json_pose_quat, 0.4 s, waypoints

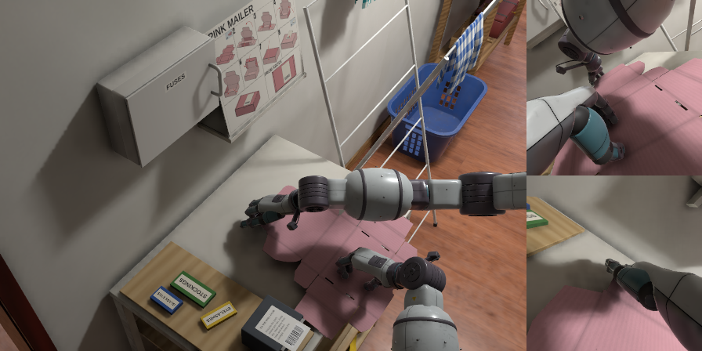R 826 -5 791, 0 0 -100, 100 0 0, 0, tips 83 118 98, 33 101 130, 6 105 137. L 532 -4 806, 23 -3 -97, -97 0 -23, 43, tips 21 -26 153, 30 -89 154, 6 -90 155. Base. Camera 249 826 2094, 41 -55 -73, -80 -60 0
{"right": {"position": [0.826, -0.005, 0.791], "rotation": [0.001, -0.705, -0.709, -0.001], "gripper": 0.000, "thumb": [0.083, 0.118, 0.098], "index": [0.033, 0.101, 0.130], "middle": [0.006, 0.105, 0.137]}, "left": {"position": [0.532, -0.004, 0.806], "rotation": [0.070, -0.699, 0.705, -0.093], "gripper": 0.043, "thumb": [0.021, -0.026, 0.153], "index": [0.030, -0.089, 0.154], "middle": [0.006, -0.090, 0.155]}, "base": [0.000, 0.000, 0.000]}

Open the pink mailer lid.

{"right": {"position": [0.821, -0.004, 0.789], "rotation": [0.003, -0.705, -0.709, 0.001], "index": [0.034, 0.101, 0.130]}, "left": {"position": [0.537, -0.004, 0.796], "rotation": [0.025, -0.703, 0.708, -0.051], "gripper": 0.041, "thumb": [0.022, -0.028, 0.153], "middle": [0.006, -0.089, 0.154]}}
